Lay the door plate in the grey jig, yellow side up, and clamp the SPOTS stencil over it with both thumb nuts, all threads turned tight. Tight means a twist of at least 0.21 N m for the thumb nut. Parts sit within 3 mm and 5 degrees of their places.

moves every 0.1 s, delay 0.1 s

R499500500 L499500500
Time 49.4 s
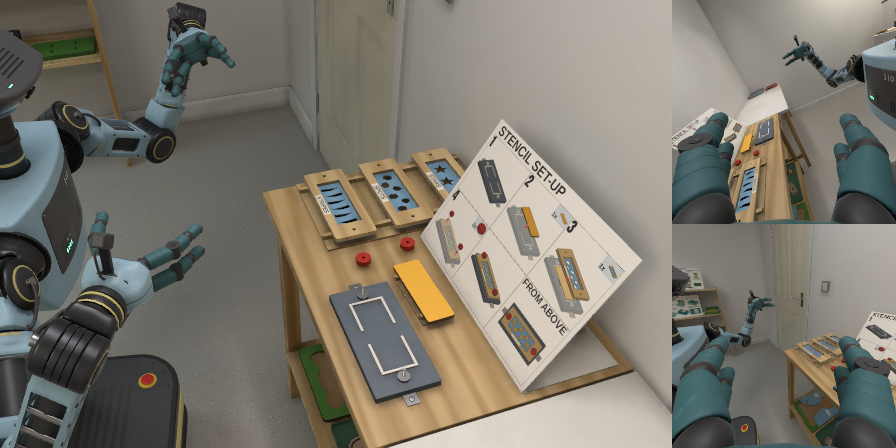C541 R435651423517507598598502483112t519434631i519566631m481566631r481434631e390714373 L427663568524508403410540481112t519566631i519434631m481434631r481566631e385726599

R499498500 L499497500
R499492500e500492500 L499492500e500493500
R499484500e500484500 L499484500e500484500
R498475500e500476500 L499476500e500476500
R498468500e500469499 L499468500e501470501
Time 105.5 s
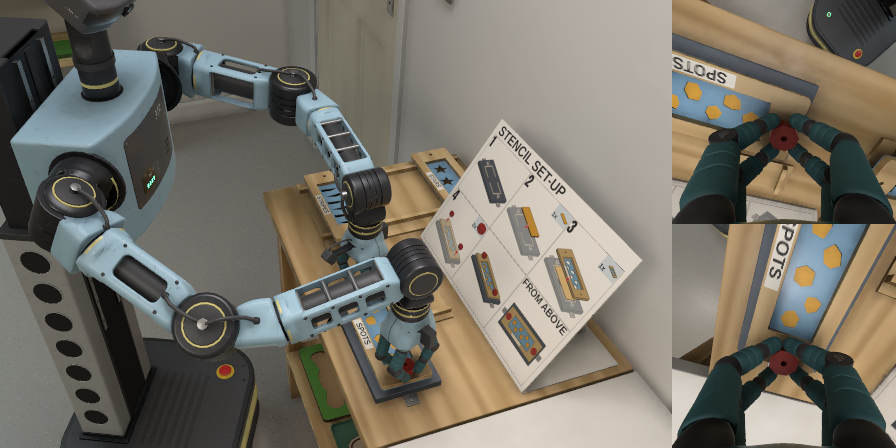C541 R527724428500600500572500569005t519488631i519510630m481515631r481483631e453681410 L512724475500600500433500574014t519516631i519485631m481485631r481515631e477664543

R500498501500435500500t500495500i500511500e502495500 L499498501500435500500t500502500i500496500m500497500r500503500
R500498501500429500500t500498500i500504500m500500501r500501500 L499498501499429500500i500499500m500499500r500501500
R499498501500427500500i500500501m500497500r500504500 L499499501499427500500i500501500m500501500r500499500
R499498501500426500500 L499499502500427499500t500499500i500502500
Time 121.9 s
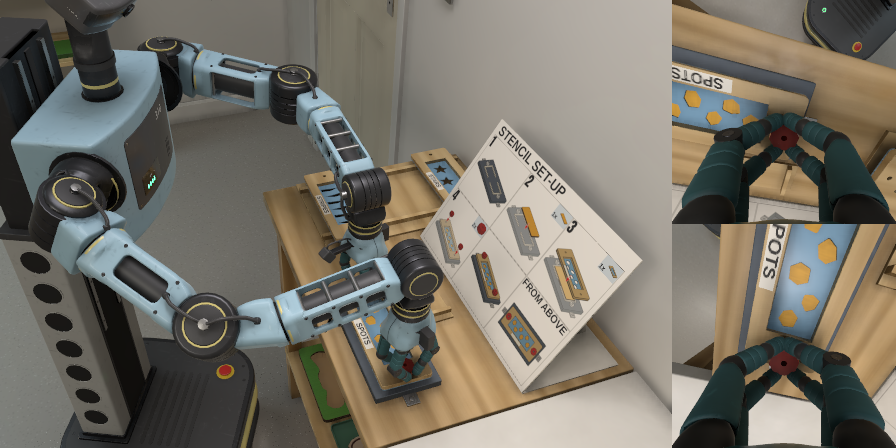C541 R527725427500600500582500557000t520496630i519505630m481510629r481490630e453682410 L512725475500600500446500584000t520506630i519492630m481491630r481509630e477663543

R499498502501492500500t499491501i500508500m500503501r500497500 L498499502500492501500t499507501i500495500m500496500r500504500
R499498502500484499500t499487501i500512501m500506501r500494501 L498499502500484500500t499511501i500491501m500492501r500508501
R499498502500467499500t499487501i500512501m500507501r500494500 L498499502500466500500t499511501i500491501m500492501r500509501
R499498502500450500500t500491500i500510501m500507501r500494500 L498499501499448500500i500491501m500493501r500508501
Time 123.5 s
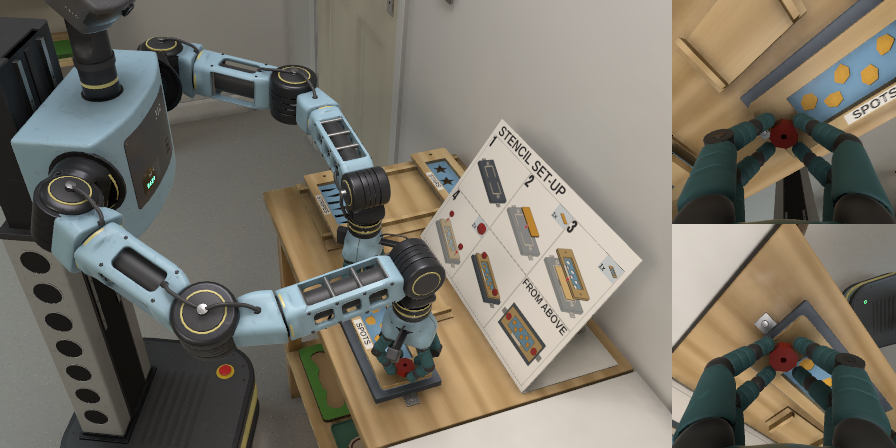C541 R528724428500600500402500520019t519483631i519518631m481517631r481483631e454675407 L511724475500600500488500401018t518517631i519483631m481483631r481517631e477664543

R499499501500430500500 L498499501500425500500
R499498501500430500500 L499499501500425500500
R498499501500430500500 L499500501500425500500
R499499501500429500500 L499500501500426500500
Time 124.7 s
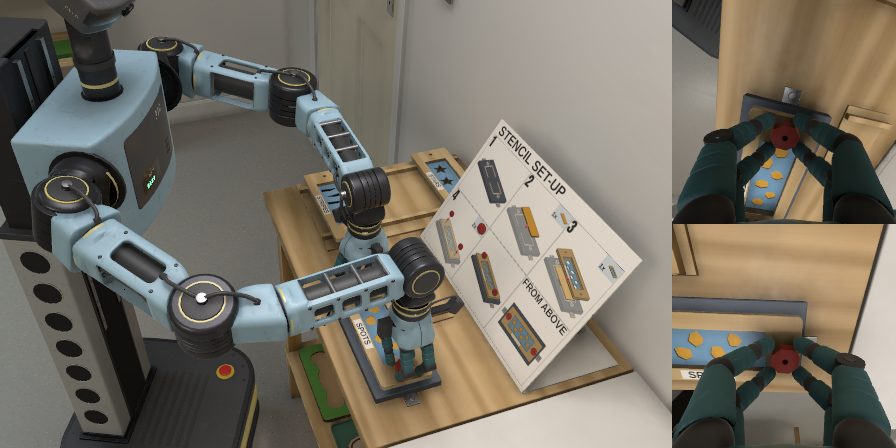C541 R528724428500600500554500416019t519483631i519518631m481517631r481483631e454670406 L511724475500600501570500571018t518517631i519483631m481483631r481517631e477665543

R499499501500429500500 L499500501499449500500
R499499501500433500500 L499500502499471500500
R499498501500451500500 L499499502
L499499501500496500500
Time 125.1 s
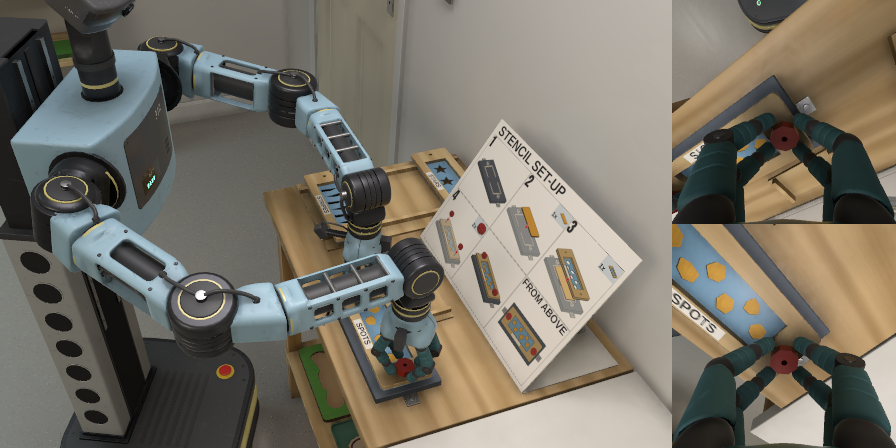C541 R528724428501600500597499476019t519483631i519518631m481517631r481483631e454669405 L511725475500600500523500597018t518517631i519483631m481483631r481517631e477665543

R498499501
hold
hold
hold
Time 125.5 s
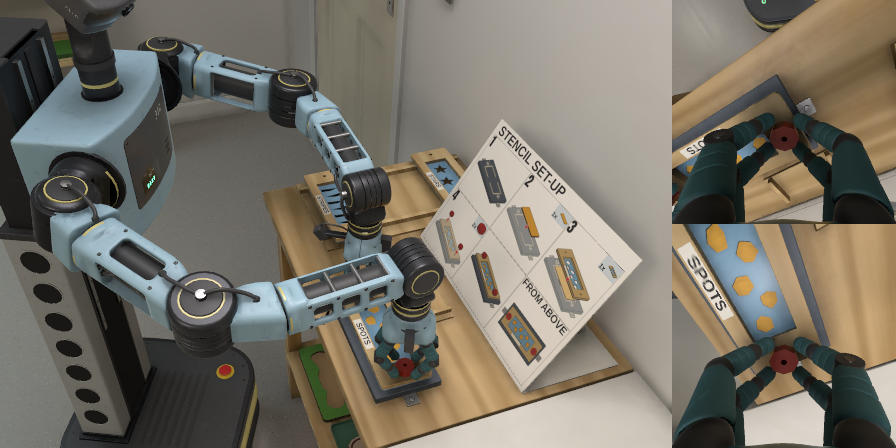C541 R528724428500600500600500492019t519483631i519518631m481517631r481483631e454669405 L511724475499600500521500598018t518517631i519483631m481483631r481517631e477665543

R499499501500502500500t500504500i500495500m500496500r500504500 L499499502500502500500t500495500i500505500m500506500r500494500
R499499501500504500500 L499499502500505500500
R499499501500510500500t500504500i500495500m500495500r500504500 L499499501500510500500t500495500i500505500m500506500r500494500
R499499501500517500500t500504500i500495500m500501500r500499500 L499499501500517500500t500495500i500505500m500501499r500500499
R499499501500534500500t500504500i500495500r500499500e501504503 L499500501500533500500t500495500i500505500m500500499r500501499
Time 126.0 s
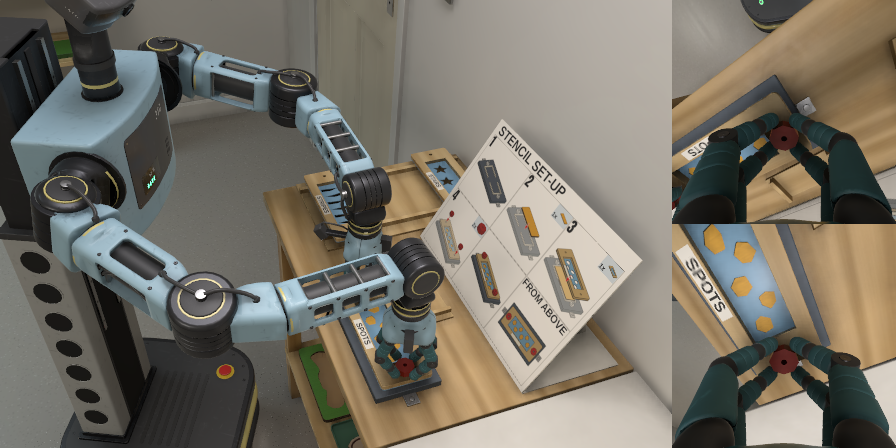C541 R528724428500600500599500486009t519487631i519513631m481515631r481485631e454669405 L511724475499600501528500596008t518512631i519488631m481486632r481514632e477665543

R499499501500550500500t500504500i500495500 L499500501500550500500t500494500i500505500
R499499501499562500500t500505500i500495500 L499500501500562500500t500494500i500506500
R499500500499567500500t500505500i500495500 L499499501500567500500t500498498i500505497m500506498r500494498
R499500500499569500500t500501500i500499500m500498500r500501500 L500500501500568500500t500496497i500509495m500511496r500489496
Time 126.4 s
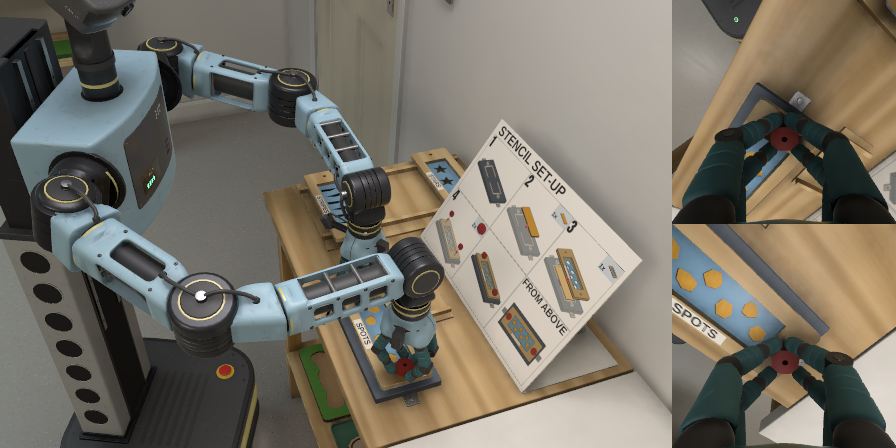C541 R528724428500600500578500437000t519492631i519507631m481517631r481484631e454670406 L511724475500600501572500569000t519506632i519492632m481486631r481516631e477664543

R498500499500569500500t500502498i500495497m500493498r500506498 L499499500500568500500t499494496i500512493m500515494r500485494
R498500500500570500500t500505497i500490495m500487496r500511496 L499499500499569500500
R497500500500570500500t500507496i500488493m500485494r500513495 L498499500499569500500
R497499501500570500500 L498499500499569500500m500512495
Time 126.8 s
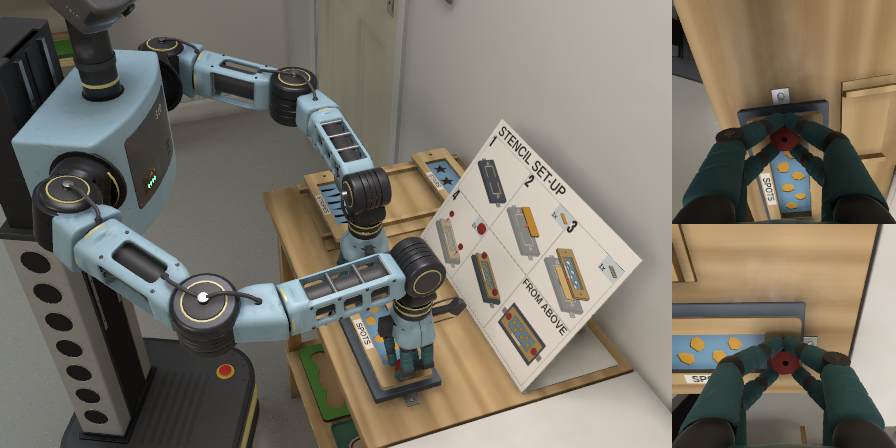C541 R528724428500600500513500401000t519493630i519506631m481515631r481488630e454671406 L512725475500600501600500500000t519506630i519494630m481488631r481514631e477664543

R497499501500570500500i500489494 L498499500500569499500r500487495
R497499501500569500500r500509496e501506504 L497499500500569499500
R497499502500569500500 L497499500500569499500
R497499502499569500500i500489495 L497499500500569500500
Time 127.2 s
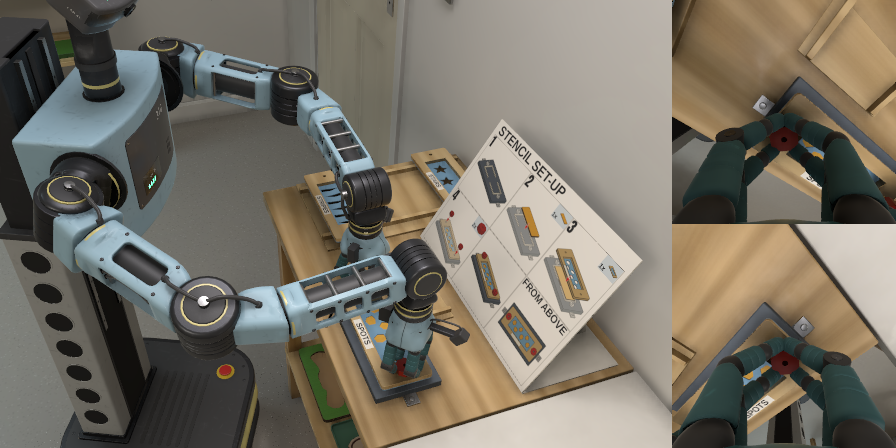C541 R528725427500600500440500420000t519494630i519505630m481514630r481489630e454673406 L512725475501600500573500431000t519506630i519494630m481488631r481513631e477663544

R497499503500570500500 L496499500500569500500
R497499503500570500500 L496499500500570500500
R497499503500566500500 L496499501500566500500
R497499504500548500500 L496499501500548500500
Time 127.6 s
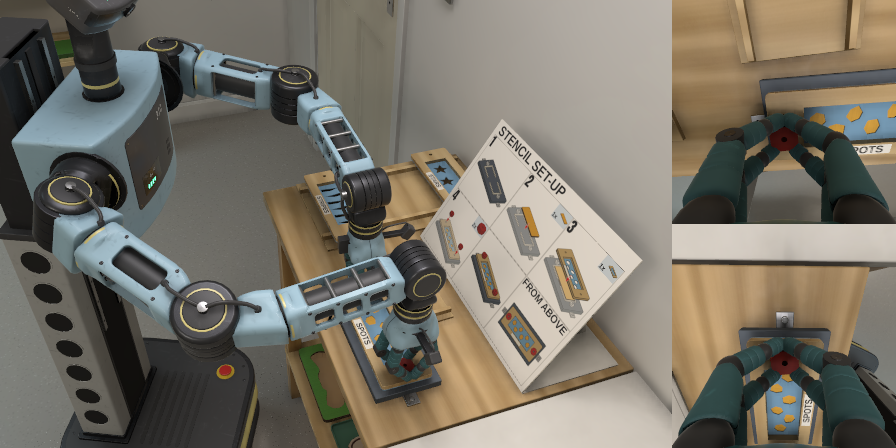C541 R528725427500600500401500485000t519493630i519505630m481514630r481489630e454674407 L512725475501600500505500400000t519506630i519494630m481488631r481513630e477663544

R498498504 L496499501500527500500
R498498504500511500500
Rm500489496
hold
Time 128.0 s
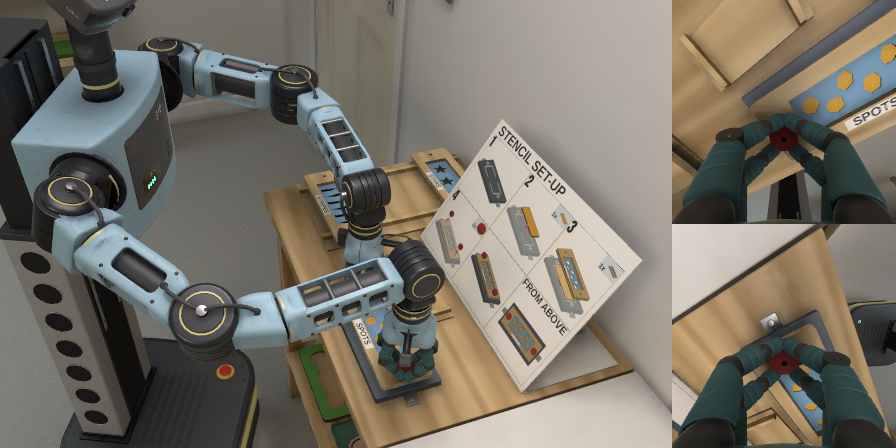C541 R528725427500600500402500518000t519493630i519505630m481513630r481488630e454675407 L512725475501600500472500404000t519506630i519494630m481488631r481513630e477663544

hold
hold
R499498504500516500500t500510495i500484491m500483492r500516493 L496499502500517501500t499490495i500516492m500518492r500482492
R499498504500533500500t500512494i500481489m500481491r500518491 L496499502500535501500t499489494i500519490m500521490r500479490
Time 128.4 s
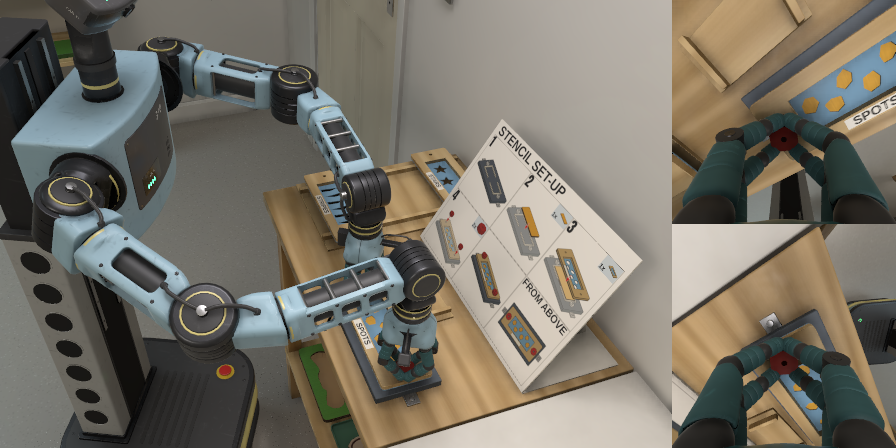C541 R528725427499600500402499519000t519493630i519505630m481513630r481488630e454675407 L512725475501600500472500404000t519506630i519494630m481488631r481513630e477663544

R499498504500548500500m500481490r500519491 L496499502500549501500t499488494
R499498504500553500500 L496499502500554500500i500519489r500479490
R499498504500555500500e501507506 L496498502500555500500t499489494m500520490
R499498504500556499500m500481491 L497498502500556500500
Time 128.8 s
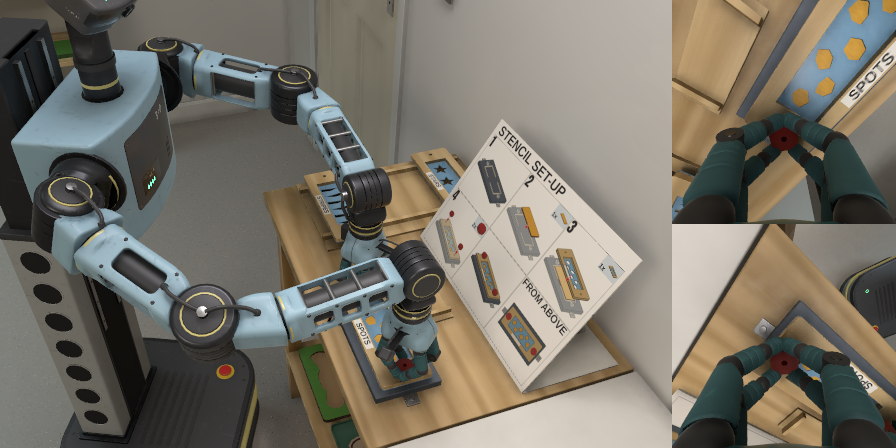C541 R527725427499600500423499563000t519494630i519504630m481512630r481489630e454676407 L512725475500600500429500430000t520505630i519494630m481491630r481511630e477663544

R499498504500556499500 L497498501500556500500t499489494m500518490r500481490
R500498503500556499500 L497498501500556500500
R500498503500556500500 L497498501500556501500
R500498503500553500500 L497498501500554501500i500521489
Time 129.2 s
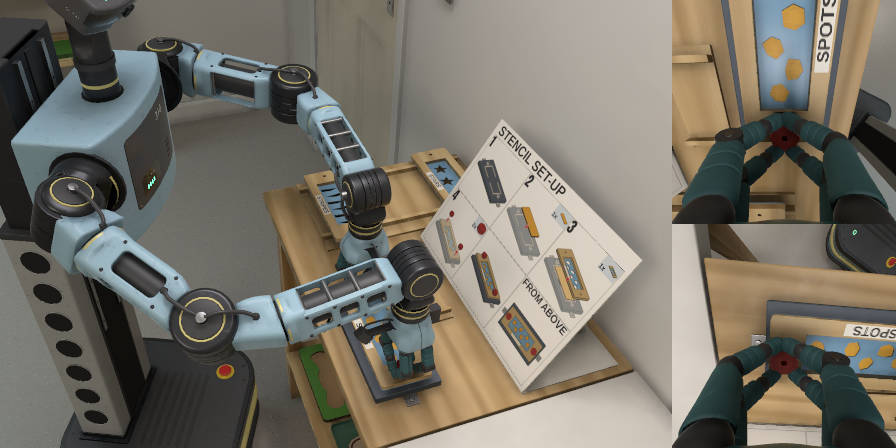C541 R527725427500600500474500597000t519494630i519504630m481512630r481489630e453678408 L512725475500600500401500484000t521503629i519493630m481494629r481509629e477663544

R500498503500539500500 L497498501500540501500
hold
hold
L496498502500503500500
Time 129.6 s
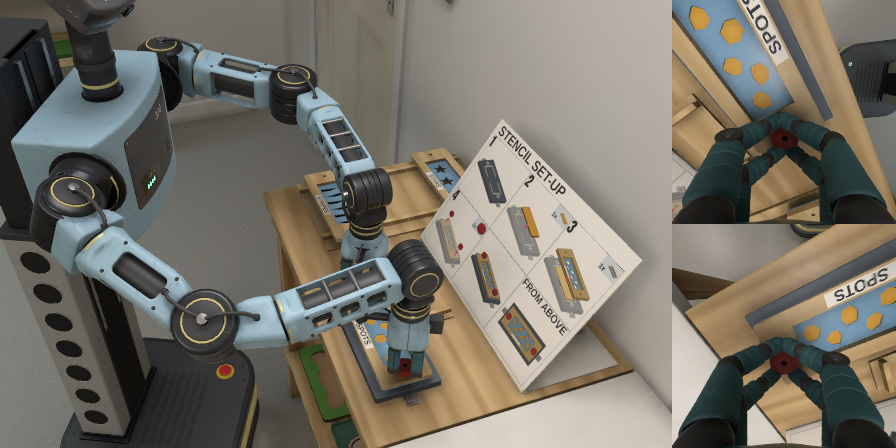C541 R527725427499600500515500599000t519494630i519504630m481512630r481489630e453679409 L512725475500600500403500524000t521500627i519493630m481495629r481509629e477663543

hold
hold
hold
R500498502500514499500 L497497501500512500500
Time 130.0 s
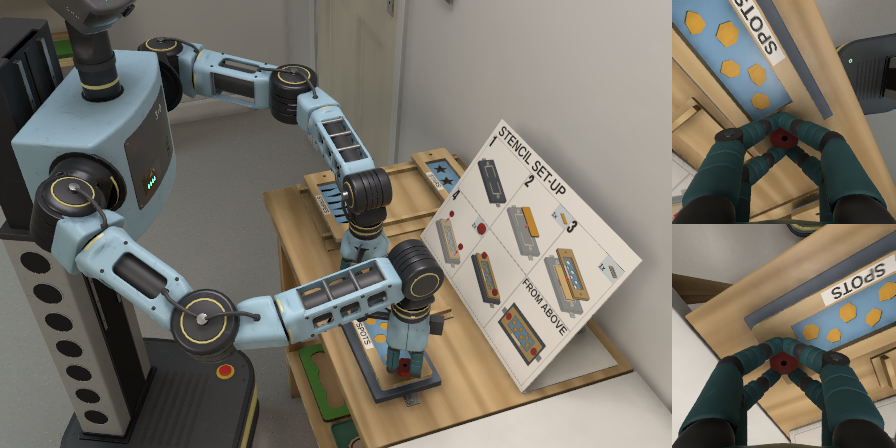C541 R527725427499600500516500599000t519494630i519504630m481512630r481489630e453679409 L512725475500600500403500526000t521499627i519492631m481496629r481509629e477663543

R500498502500529499500 L497497501500523500500
R500498502500542499500 L497498501500533500500
R500498502500546499500 L496498501500535500500
R500498501500548499500 L496497501500526500500
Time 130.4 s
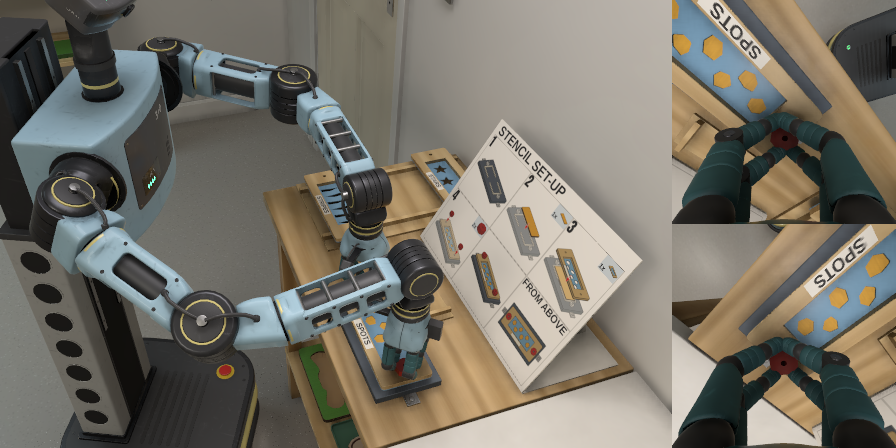C541 R527725428500600500550500586000t519494630i519504630m481512630r481489630e453680409 L512725475500600500414500551000t521499627i519492631m481497628r481509630e477663543

R500498501500546499500
R500498501500534500500 L496497502
Rt499511495i500484491m500486493r500513493 L496497502500503500500
Rt499510495i500484491m500485492r500515492
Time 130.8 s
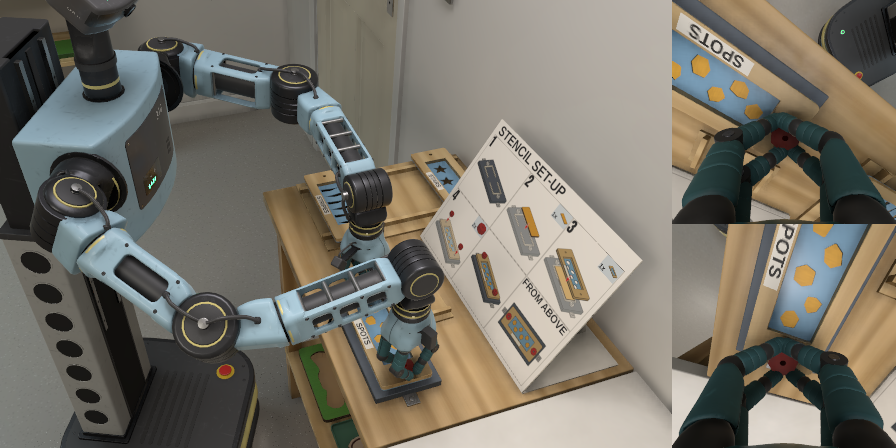C541 R528725428500600500580500560000t520496629i519502629m481509629r481491629e453681410 L512725475500600500421500561000t521498627i519492631m481498628r481510630e477663543

Rt499511495i500484490m500484492r500516492
hold
hold
L498499502500500500500
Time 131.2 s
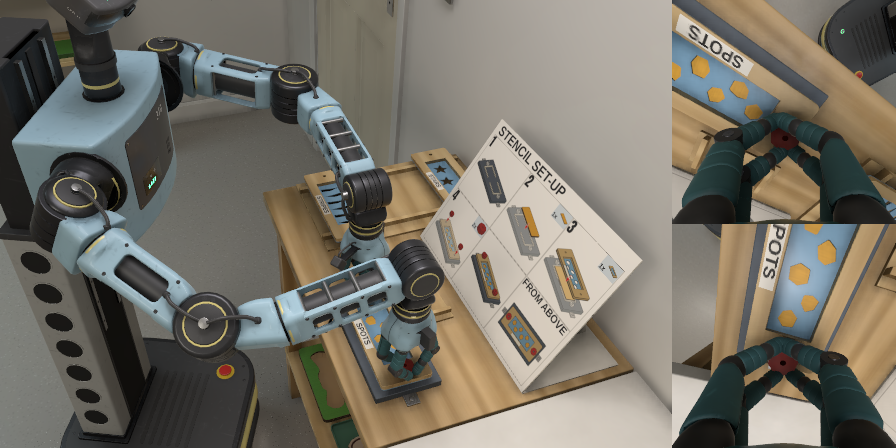C541 R528725428500600501581500558000t520496629i519502629m481509629r481491629e453681410 L512725475500600500421500562000t521498627i519492631m481498628r481510630e477663544

Ri500483490m500483492
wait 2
Rt499511494r500517491 L499499502500500500500
hold
Lt498496497i500521489
Rt499510494i500484489m500483491 L498499502i500521488
Rt499509494 L499499502500500500500t498497497m500511493
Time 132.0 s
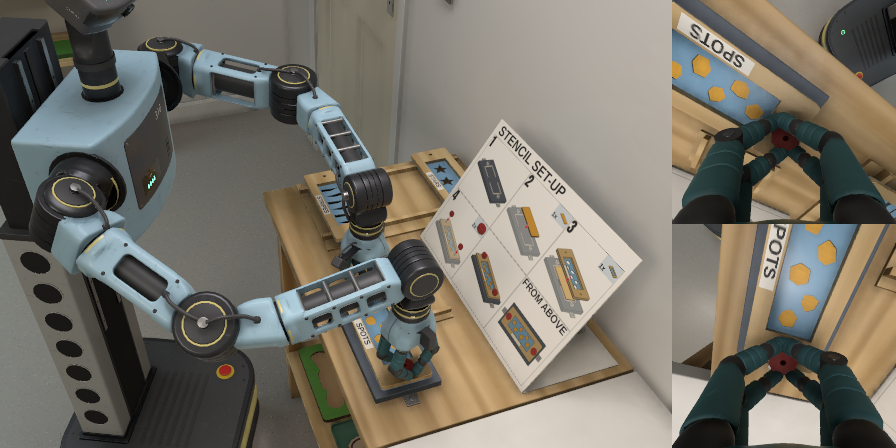C541 R528725428500600500581500558000t520496628i519502629m481509629r481492629e453681410 L512725475500600499420500561000t521499626i519493630m481499627r481511630e477663543

Ri500485489 Lt498498497i500520489
Rt499508495 Li500519489r500481490
Rt499507495i500486490 Lt498498497i500518489m500510493
Rt499506496i500488491r500516492 L498499502t499499497i500517489
R499497501500498500500t499496499i500498496m500492496r500508496 L497498502500499500500t500508501i500506496m500500498r500490495
R499497501500494500500t499477503i500522502m500512501r500488501 L495496502500496500500t500527505i500483503m500480504r500510501
R499497501500491500500t499464504i500540504m500527502r500473502 L495496502500492500500t499541505i500466503m500464504r500526502
R498497501500489500500t499465503i500540504m500530502r500470502 L495496502500490500500t499540505i500464503m500462504r500529502
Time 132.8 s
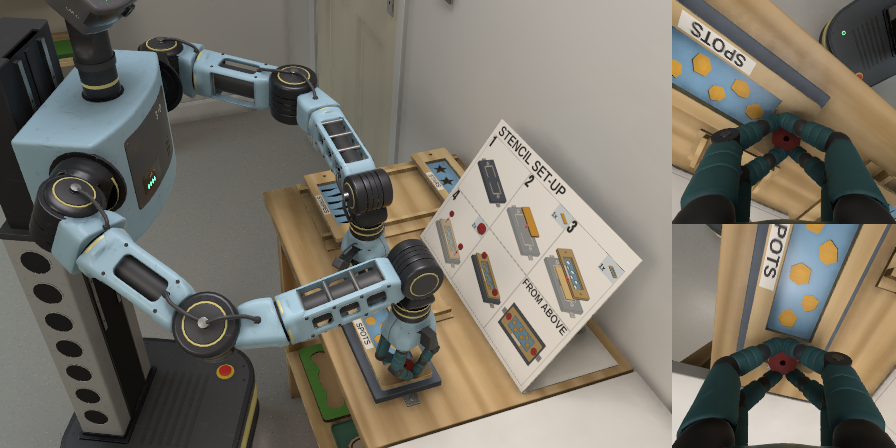C541 R528725428500600500579500561012t519483630i519511629m481513629r481487629e454680410 L512725475500600500419500558010t522512628i519486631m481493628r481514630e477663544

R498492501500491500500t500481500i500526501r500475501 L497491501500491500500t498524500i500476500m500469501r500521501
R499483500500494499500t500495499i500510499m500510500r500489500 L498483501t498507500i500491499m500488500r500509500
R500470497499497493500t500501500i500501499m500503500r500497500 L498470505496497496500t499500500i500499499m500498500
R500460493498499486500t500502500i500498499r500501500 L496460511491499490500t499497500i500502499m500502500
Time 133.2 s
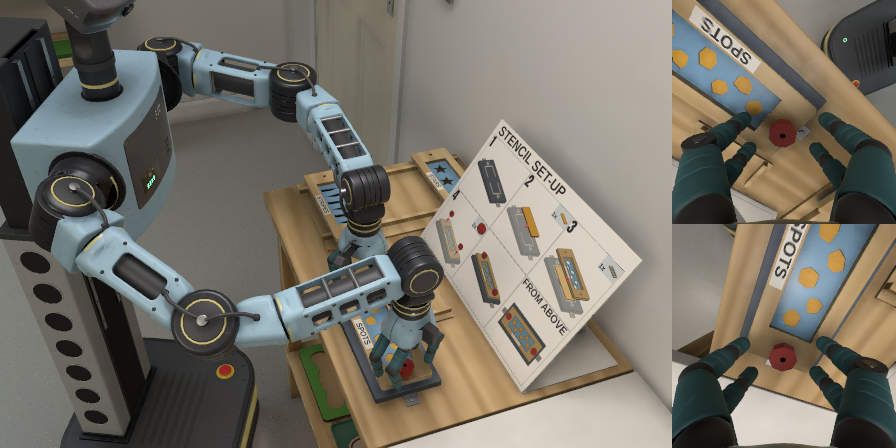C541 R528722427501600500573499568069t519458631i519543632m481538631r481461631e453679409 L511722475500600500414500551070t519543630i519457632m481459631r481538632e477661545

R501458487497500477500t500502500 L494458517484500482500
R501462483496500470500t500502500i500498500 L491462522480500477500t500498501i500502500
R502468481496501466500 L489468524477500474500m500501500
R503472480496500464500 L488471525476500474500t500498501i500502500
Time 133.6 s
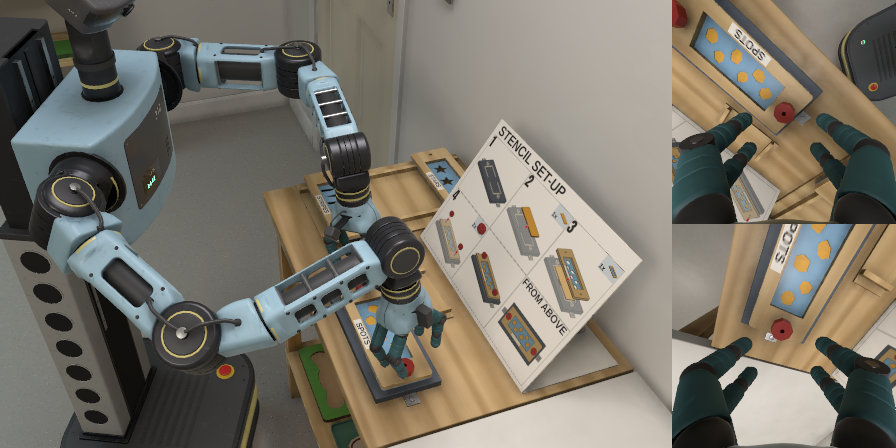C541 R529709423526596497570483569064t519460631i519540631m481538631r481461631e444679398 L510709479520597484417526549065t519541631i519460632m481461631r481538632e479655566

R503474481496500466500t500501500i500499500 L488474523477501475500t500499500
R502477483496500470500 L489477520479501478500t500499500
R501484489497500479500t500502500i500499500 L492484514485501485500
R500491495t500501500i500499500 Lt500499500i500501500
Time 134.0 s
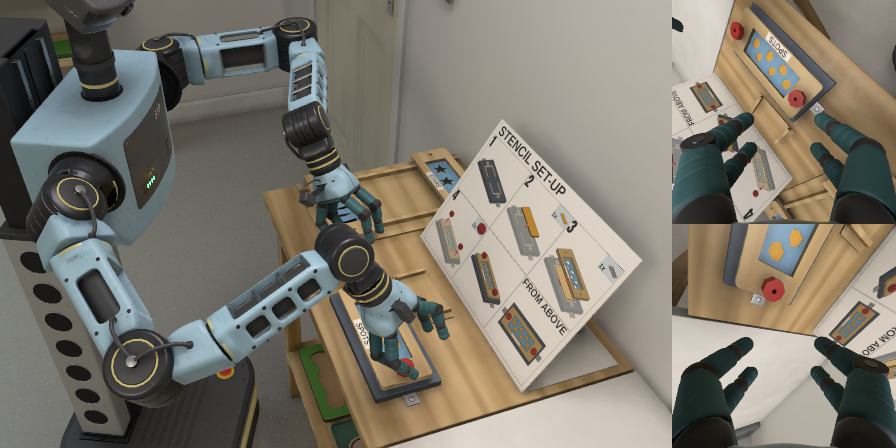C541 R531701417559581493561462570062t519461631i519539631m481538631r481462631e432680389 L508701486545580461429558539062t519539631i519461631m481461631r481539632e476655585

L498497503497500497500
hold
hold
hold
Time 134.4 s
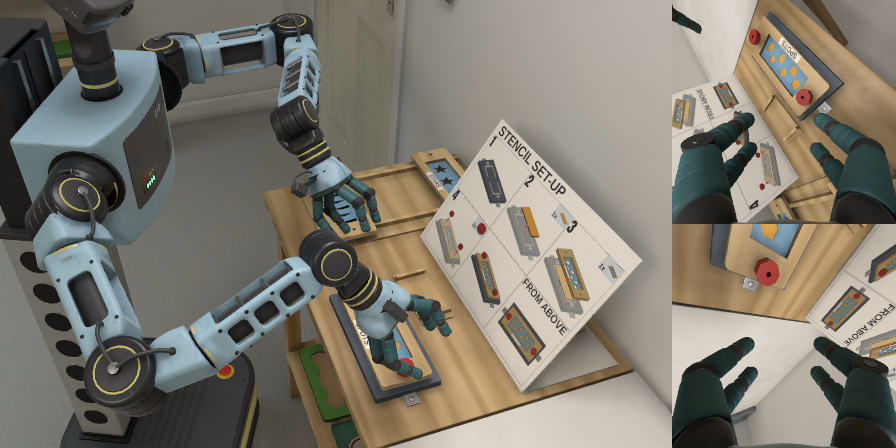C541 R532700416564576492558459570061t519462631i519539631m481538631r481462631e431680388 L507700487549577458431563536061t519538631i519461631m481461631r481539632e475656586

hold
hold
hold
hold
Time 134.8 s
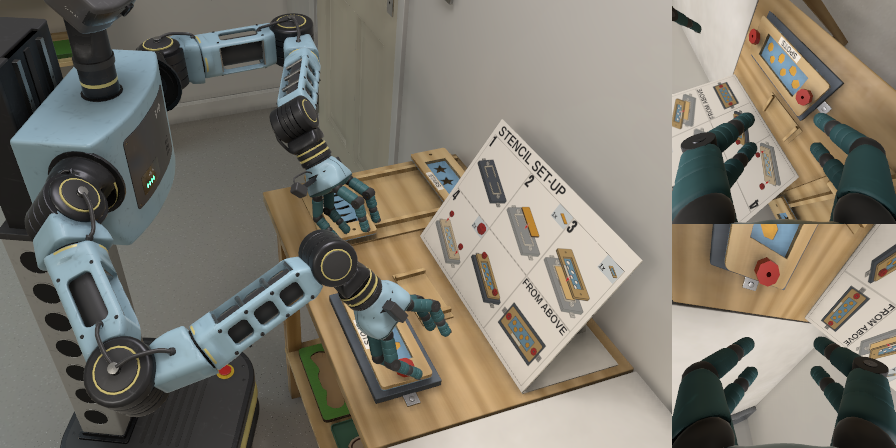C541 R531700416564576492558459570061t519462631i519539631m481538631r481462631e431680388 L507700487549577458431563536061t519538631i519461632m481461631r481539632e475656586

hold
hold
hold
hold
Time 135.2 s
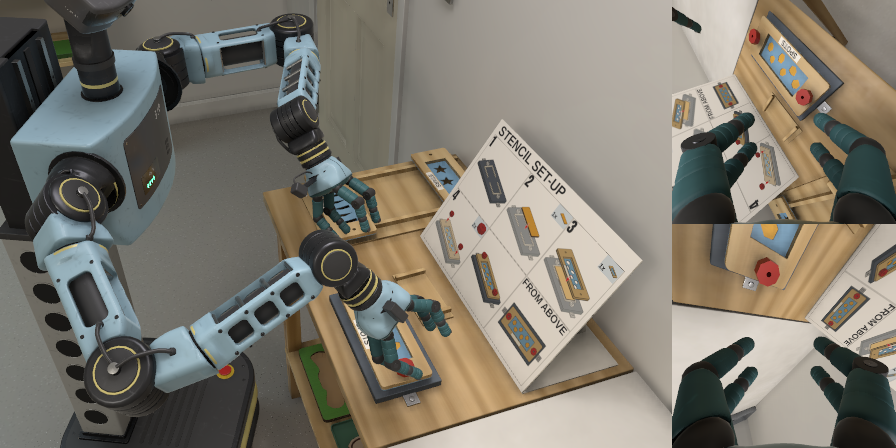C541 R531700416564576492558459570061t519462631i519539631m481538631r481462631e431680388 L507700487548577458431563536061t519538631i519461632m481461631r481539632e475656586

done
